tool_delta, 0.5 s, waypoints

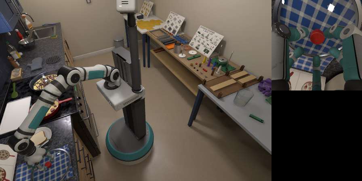R -616 894 342, 0 100 0, -10 0 -100, 57, tips 0 -38 146, 34 -11 146, 21 29 146, -21 29 146, -34 -11 146. Base. Camera 1125, -5 70 72, 100 7 0

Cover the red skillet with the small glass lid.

R501501540500500500501t500501500i502499501m501501500r499501500l499499500 B500500500
